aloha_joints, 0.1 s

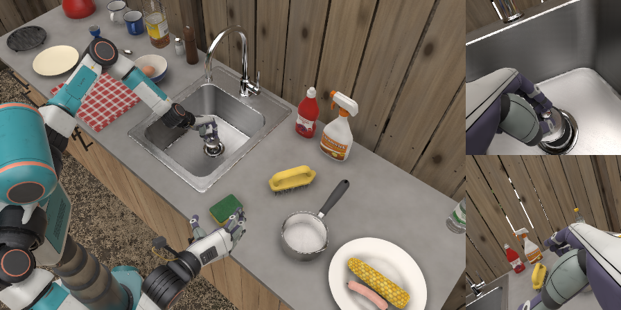R joints 47 29 -5 116 -110 71 -121, 545 -99 1197, 8 92 -38, 98 0 20, 93, tips 15 -10 122, 21 103 119, 4 105 123, -13 105 119, -28 101 98. L joints -57 109 21 105 27 -38 134, 511 459 815, 26 -22 -94, -64 -77 0, 14, tips 15 -33 121, 24 -62 122, 7 -63 122, -8 -29 64, -17 -31 56. Torso joints 376. Camera 592 -570 2079, 0 59 -80, 100 -5 -4
[-0.999, 1.909, 0.365, 1.835, 0.475, -0.670, 2.332, 0.15, 0.015, -0.033, 0.121, 0.024, -0.062, 0.122, 0.007, -0.063, 0.122, -0.008, -0.029, 0.064, -0.017, -0.031, 0.056, 0.819, 0.502, -0.087, 2.028, -1.927, 1.242, -2.112, 1.00, 0.015, -0.010, 0.122, 0.021, 0.103, 0.119, 0.004, 0.105, 0.123, -0.013, 0.105, 0.119, -0.028, 0.101, 0.098, 0.376]

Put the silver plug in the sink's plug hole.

[-1.072, 1.937, 0.385, 1.807, 0.414, -0.653, 2.416, 0.00, 0.017, -0.049, 0.116, 0.022, -0.053, 0.120, 0.006, -0.055, 0.119, -0.008, -0.029, 0.063, -0.017, -0.031, 0.057, 0.817, 0.502, -0.087, 2.028, -1.926, 1.241, -2.113, 1.00, 0.015, -0.010, 0.122, 0.021, 0.103, 0.119, 0.004, 0.105, 0.123, -0.013, 0.105, 0.119, -0.028, 0.101, 0.098, 0.377]
